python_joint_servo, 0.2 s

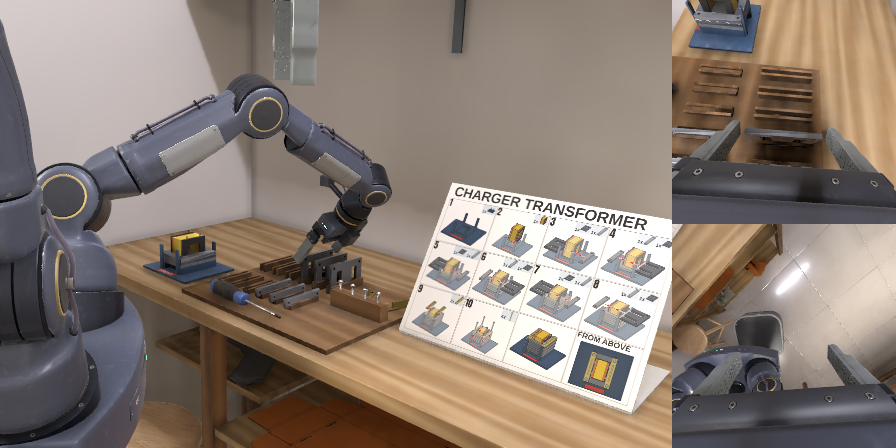R joints -93 14 -99 69 -6 111 -9, 347 -280 481, 0 0 -100, 0 -100 0, 110. L joints -1 62 -38 60 -25 73 118, 518 480 76, -38 52 -77, 81 59 0, 110. Torso joints 526. Base. Camera 260 -889 493, 20 95 -25, 98 -20 3
right.servo_j([-1.618, 0.247, -1.726, 1.200, -0.111, 1.939, -0.150])
right.gripper.move(0.110)
left.servo_j([-0.022, 1.078, -0.669, 1.042, -0.434, 1.274, 2.066])
left.gripper.move(0.110)
torso.move(0.526)
base.move(0.000, 0.000, 0.000)

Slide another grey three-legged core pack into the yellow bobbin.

left.servo_j([-0.022, 1.078, -0.668, 1.041, -0.434, 1.276, 2.065])
left.gripper.move(0.070)
